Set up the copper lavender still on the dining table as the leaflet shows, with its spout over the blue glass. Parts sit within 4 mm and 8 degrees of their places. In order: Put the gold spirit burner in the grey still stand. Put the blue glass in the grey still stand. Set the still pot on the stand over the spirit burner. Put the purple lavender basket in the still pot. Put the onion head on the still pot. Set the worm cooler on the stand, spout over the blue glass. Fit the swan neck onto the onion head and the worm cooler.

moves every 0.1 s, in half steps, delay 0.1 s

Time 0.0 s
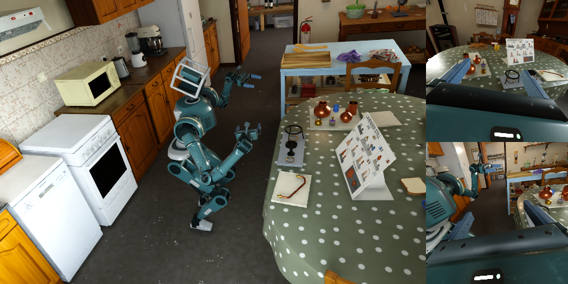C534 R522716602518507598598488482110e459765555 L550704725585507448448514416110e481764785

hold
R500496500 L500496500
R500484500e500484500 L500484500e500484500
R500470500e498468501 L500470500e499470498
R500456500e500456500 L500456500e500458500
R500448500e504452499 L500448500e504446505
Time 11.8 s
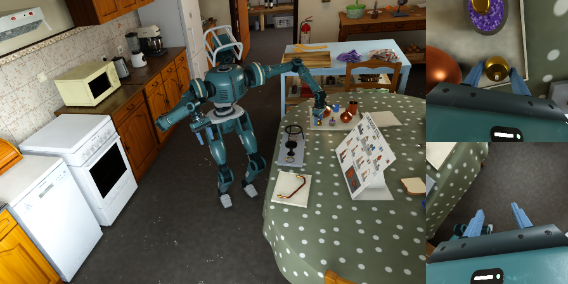C534 R462723583522593469419500441060e394712630 L650783692500600500432500427057e624694754

L500500500500500500494
hold
hold
hold
L500478500500500500494
L498454501
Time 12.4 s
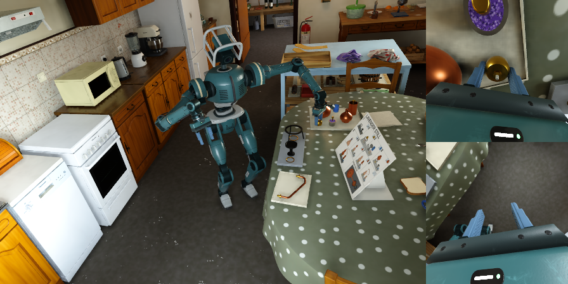C534 R462723583522593469419500441060e394712630 L650783692500600500432500427049e624694754

L492430494500502500500
L482420486500504500500
L465420472500506500500
L448428462500506500500
L435444452500506500500
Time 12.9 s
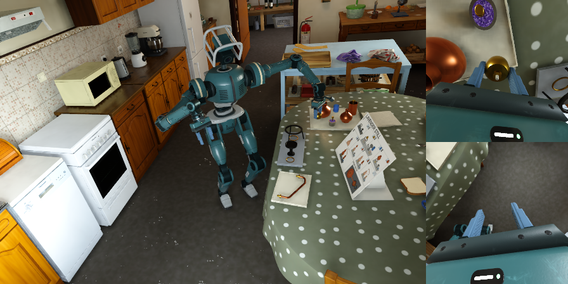C534 R462723583522593469419500441060e394712630 L646766689500600500430500428049e623688757

L429458445500506500500
L426472442501506502500
L424480442501506502500
L421486441498506501500
L419492439498506501500e507560436
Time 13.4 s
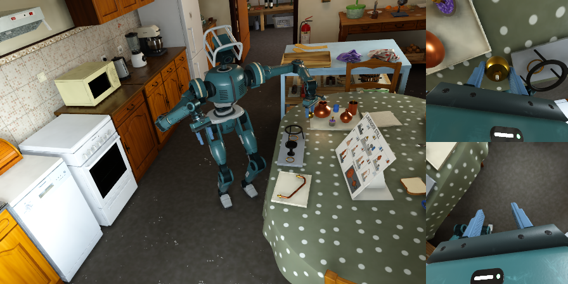C534 R462723583522593469419500441060e394712630 L627755675500600500426500432049e625698750

L421500439500506500500
L421504441
L424510444500504500500
L430514449500506500500
L448520461
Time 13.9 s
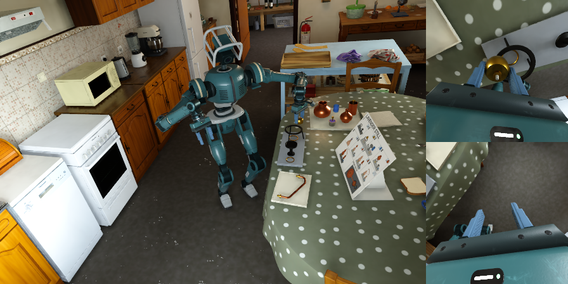C534 R462723583522593470419500441060e394712630 L606755659500600500423500436049e625714731

L466522476
L485516490
hold
hold
hold
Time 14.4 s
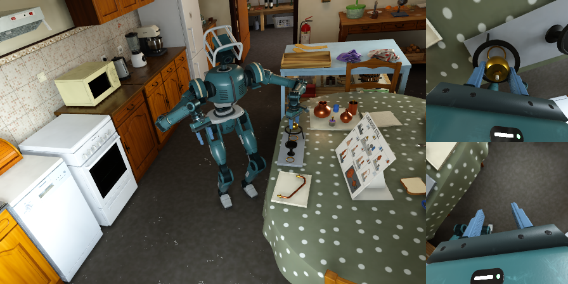C534 R462723583522593469419500441060e394712630 L598759653500600500422500437049e623720722

L499510504
L498522507499500502500
L497536505
L499544502500500500500
L500548500
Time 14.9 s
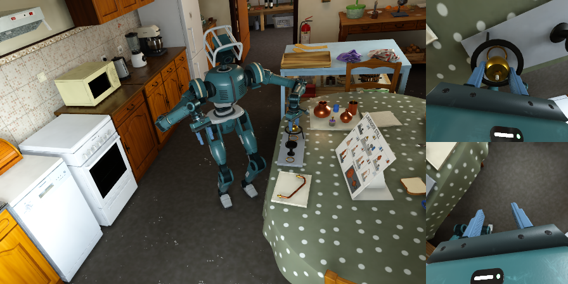C534 R462723583522593469419500441060e394712630 L598765654499600499422499437049e623721724

L500548500
L500546500
L498542501
L500532500
L500522500
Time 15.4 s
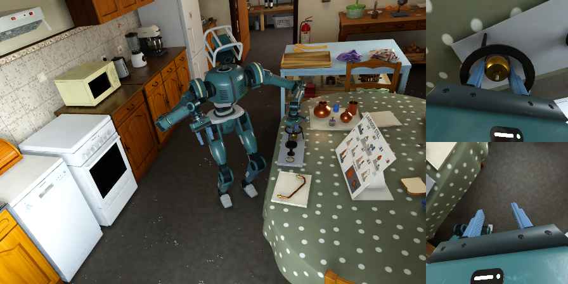C534 R462723583522593470419500441060e394712630 L598777654500600500422499437049e621724726

L500516500
L500514500
L500508500
hold
hold
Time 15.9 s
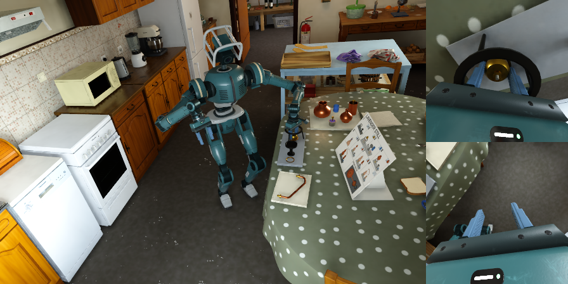C534 R462723583522593469419500441060e394712630 L598781654500600499422500437049e621726726

L500502500500500500510
L500502500500500500505
hold
hold
L500486500
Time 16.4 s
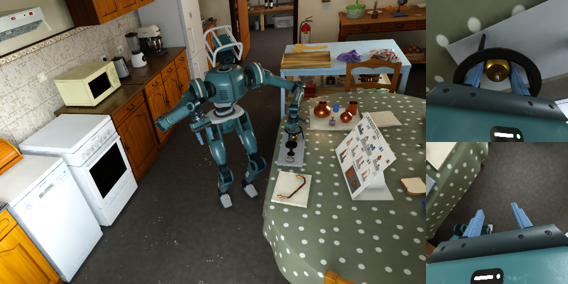C534 R462723583522593470419500441060e394712630 L598781654500600500422500437054e621726726

L500462500
L500442500
L500438500
L502438499
L502434501500498500500
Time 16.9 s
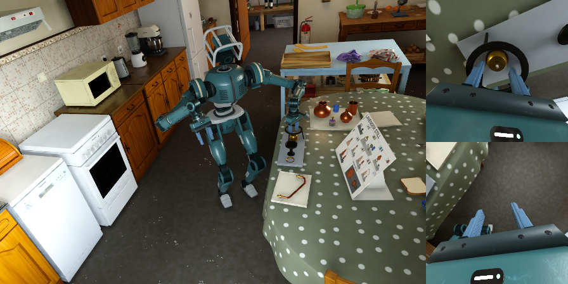C534 R462723583522593469419500441060e394712630 L598769654500600499422500437054e622723725

L519434516498494499512
L545440535497490497500
L566452552495488495500
L575464560494486493500
L580472563494486493500
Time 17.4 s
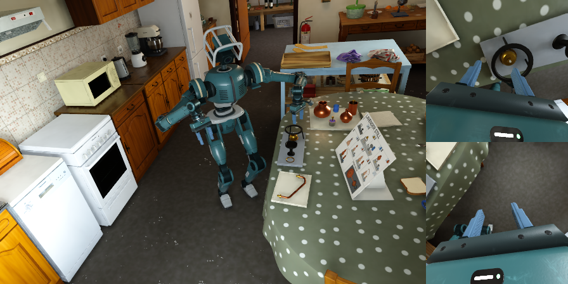C534 R462723583522593470419500441060e394712630 L608754662503600496427499431066e625713734

L580478563494486493500
L582482564494486493500
L583486566494486493500
L583488566496486493500
L583490566496486493500e465424553
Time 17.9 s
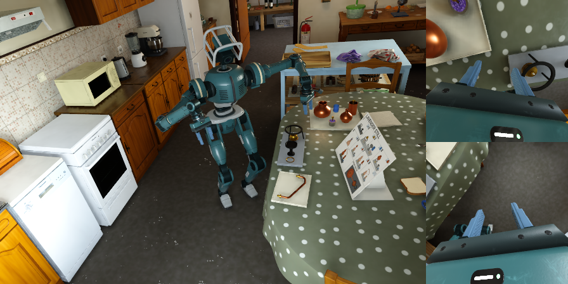C534 R462723583522593470419500441060e394712630 L630749680510599491437500422066e622687757

L583494566496486493500e465442547
L583496566494486493500
L583500566496484493500
L583502566496484493500
L583504566495486491500
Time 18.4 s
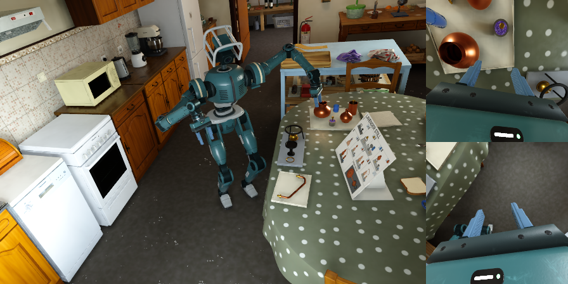C534 R462723583522593469419500441060e394712630 L652748698518598489448500415066e614672769

L583506568497486490500
L581510567498486492500
L580516565498486492500
L581520567497486490500
L580526565497486490500
